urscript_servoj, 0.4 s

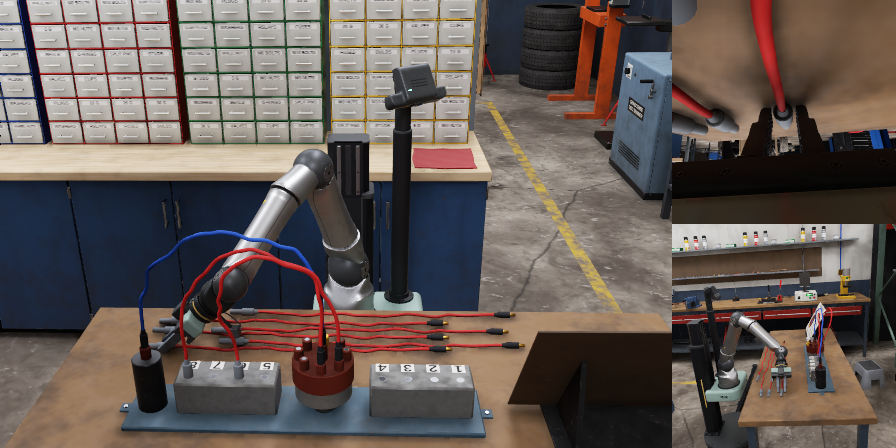R joints 27 21 -4 103 -57 45 -82, 462 -409 16, 0 -72 -70, 100 -1 0, 24. Torso joints 249. Base. Camera 1818 38 917, -91 -4 -41, -3 100 -2
servoj([0.4736, 0.3660, -0.0743, 1.7974, -0.9940, 0.7906, -1.4363])
rq_move(198)
set_torso([0.249])
set_base([0.000, 0.000, 0.0000])

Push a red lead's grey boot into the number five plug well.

servoj([0.4711, 0.3695, -0.0749, 1.7985, -0.9964, 0.7895, -1.4305])
rq_move(254)
